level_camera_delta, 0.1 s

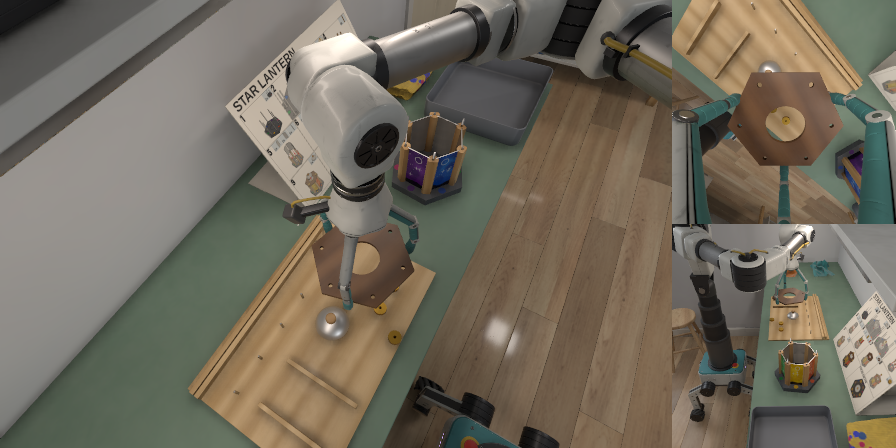R -2 526 253, 0 100 0, 30 0 95, 142, tips 0 -76 199, 68 40 200, -67 39 200. Base. Camera 706, -7 85 52, 100 8 0

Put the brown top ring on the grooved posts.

R540498572500510499485t500516502i478487502m520488502
